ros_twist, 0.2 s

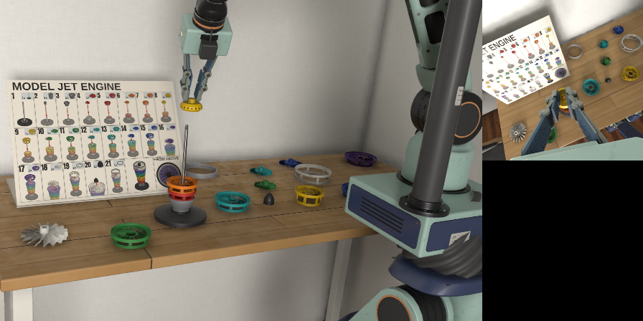R 390 398 1058, 50 -9 -86, -18 -98 0, 16. Base. Camera -768 911 1300, 83 -47 -30, -46 -88 10

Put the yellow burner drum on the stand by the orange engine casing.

twist: {linear: {x: -0.049, y: 0.047, z: -0.009}, angular: {x: 0.01, y: -0.02, z: 0.04}}
gripper: {position: 0.000}
cmd_vel: {linear: {x: 0.000, y: 0.000}, angular: {z: 0.00}}
